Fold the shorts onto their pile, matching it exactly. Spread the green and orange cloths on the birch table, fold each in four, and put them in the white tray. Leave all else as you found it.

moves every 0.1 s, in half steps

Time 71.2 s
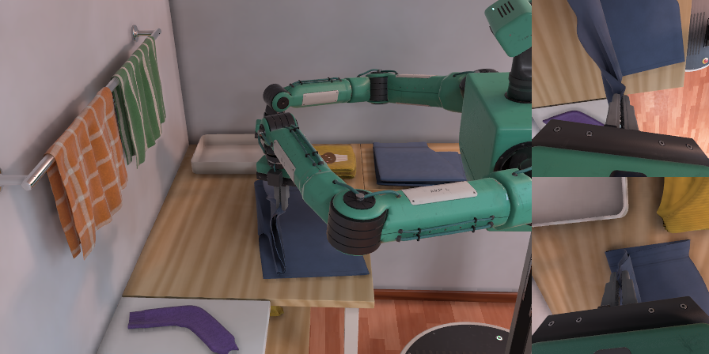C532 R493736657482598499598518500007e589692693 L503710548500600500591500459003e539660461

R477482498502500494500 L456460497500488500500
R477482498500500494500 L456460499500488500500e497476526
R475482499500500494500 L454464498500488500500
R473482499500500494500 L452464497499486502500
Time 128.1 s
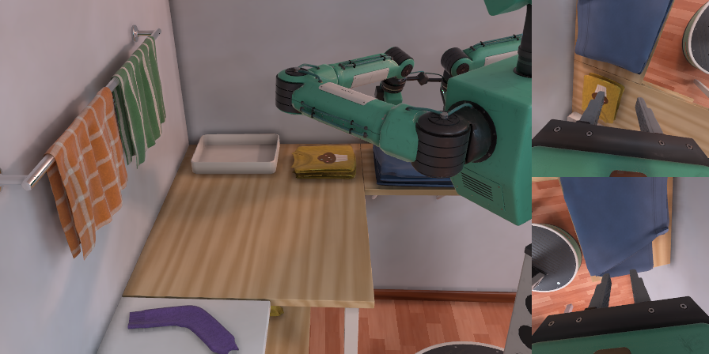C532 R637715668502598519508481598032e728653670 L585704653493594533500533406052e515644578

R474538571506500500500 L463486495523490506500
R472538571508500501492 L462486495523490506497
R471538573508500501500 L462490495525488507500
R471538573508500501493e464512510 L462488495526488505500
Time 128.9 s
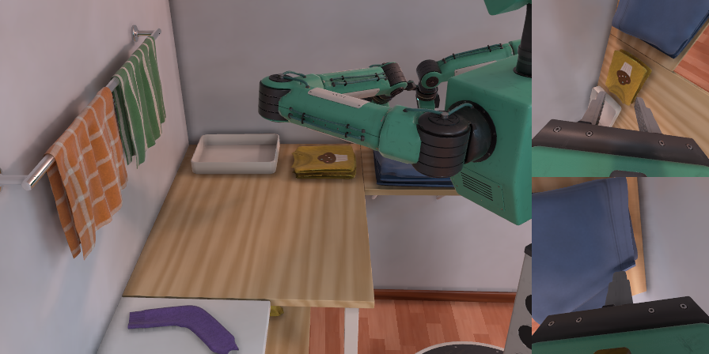C532 R626733699503596529508471595000e715659674 L569699652478576561509564424049e505644566

R482538544 L464486493525488507500
R491538520 L462486493525488507500
R498538506 L462486493523490506500
R499536504 L462486493525490507500e487508478
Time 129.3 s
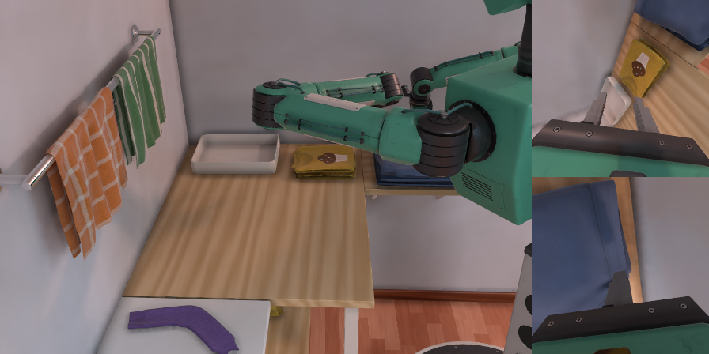C532 R624741706503595530508470595000e710663674 L561696651469563571512577437045e502646561

R499538504502498501500 L463486491526490505500
R501536504 L460484492526488505497
R506522500 L463484491523488506500
R516506497 L463484491523488506496
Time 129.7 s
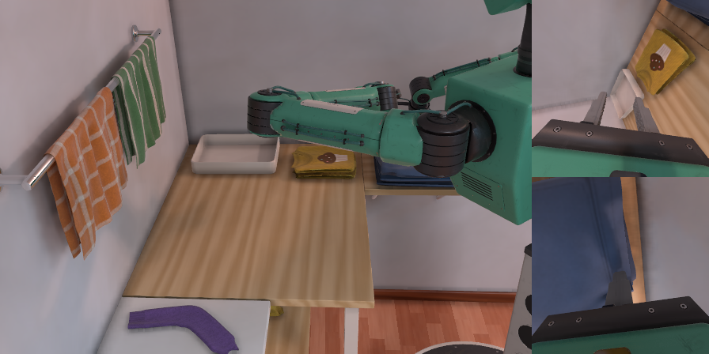C532 R624748707502595531507469595000e709666674 L553693650461548578513587453045e499648556

R523500496 L463486491525490507500
R523500496 L463486491525490507500
R521498495 L463484491523488506500
R522500497 L463484491523488506497
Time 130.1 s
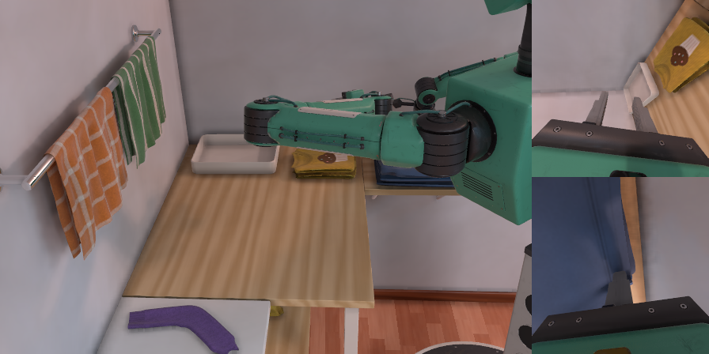C532 R629749707502595531507469595000e714666673 L546691648453532582511595470041e497653551

R522500497e513494498 L461484490525488507500e493512485
R521500495e513492498 L465486490523490506500
R521498495 L477490492516494504500
R518500496
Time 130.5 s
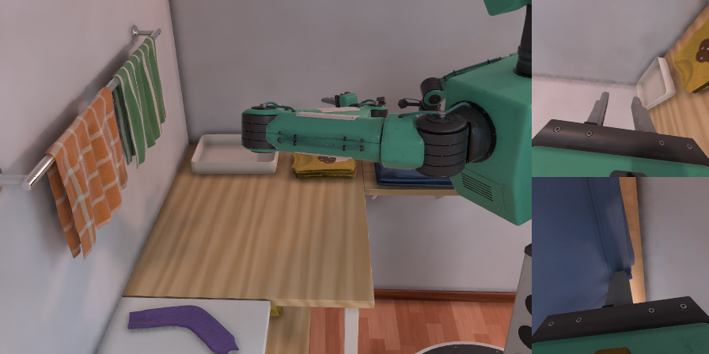C532 R633749706502595531507469595000e717665672 L539688647446517582509598485038e495655548

R518500496
R518500498
R518500498
R515498495
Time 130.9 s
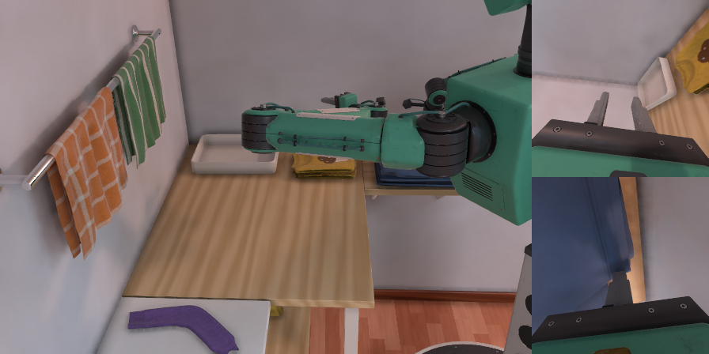C532 R637750706502595531507469595000e721664671 L539688647446517582509599485038e495655548

R513482492
R512464491
R510454491
R507452488502500501510
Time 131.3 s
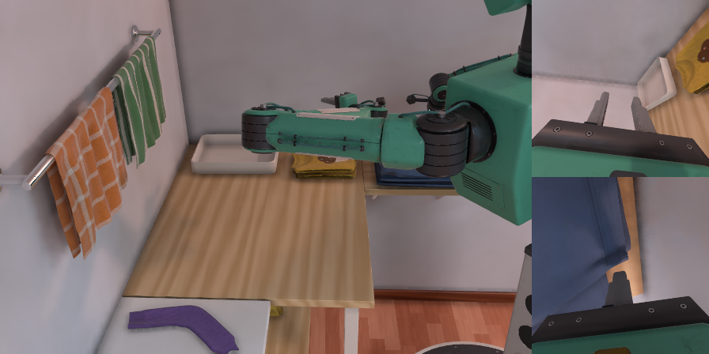C532 R639744705502595531507469595000e725662670 L539688647446517582509599485038e495655548

R494444476506494502509
R479432463509488505505
R471426456511486506500e504472501
R470428455511486506507
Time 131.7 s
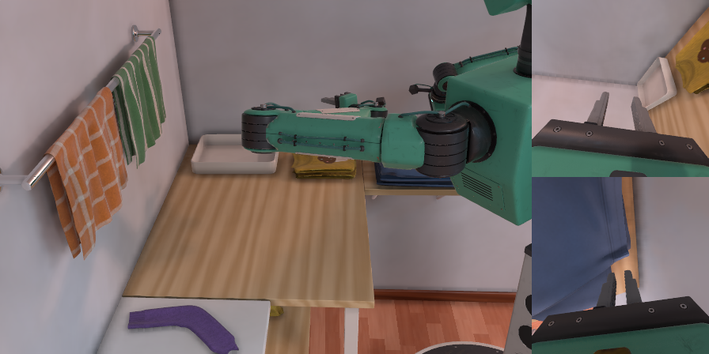C532 R636731698497593536502464593015e728657670 L539688647446517582509599485038e495655548

R470428455511484506500
R473434458509486505500
R482456472505492504500
hold
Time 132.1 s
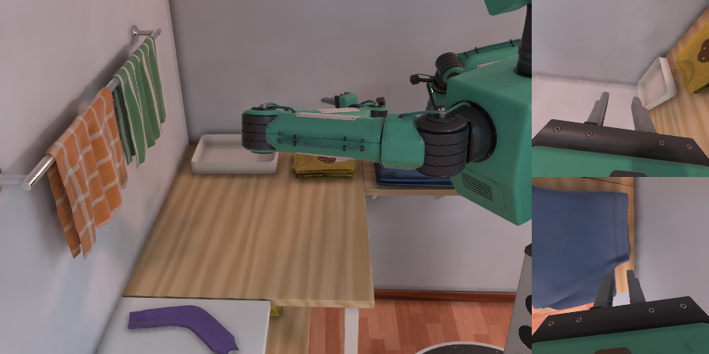C532 R631718690490591541495458591022e728654670 L539688647446517582509599485038e495655548

hold
hold
hold
hold
